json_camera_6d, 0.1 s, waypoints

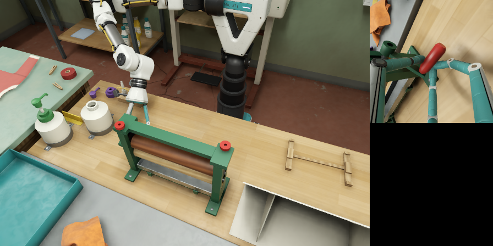R -209 64 993, -15 99 6, 31 -1 95, 12, tips 0 -20 198, 2 8 194, -5 7 196. Base. Camera 830, -5 -66 -75
{"arm": {"position": [-0.209, 0.064, 0.993], "rotation": [-0.938, -0.157, 0.308, 0.314, -0.011, 0.949], "gripper": 0.012, "thumb": [0.000, -0.020, 0.198], "index": [0.002, 0.008, 0.194], "middle": [-0.005, 0.007, 0.196]}, "base": [0.000, 0.000, 0.000]}

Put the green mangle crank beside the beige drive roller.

{"arm": {"position": [-0.208, 0.064, 0.993], "rotation": [-0.934, -0.167, 0.315, 0.320, -0.007, 0.947], "gripper": 0.026, "thumb": [0.000, 0.012, 0.186], "index": [-0.019, -0.012, 0.181], "middle": [0.023, -0.012, 0.180]}, "base": [-0.001, 0.000, -0.001]}
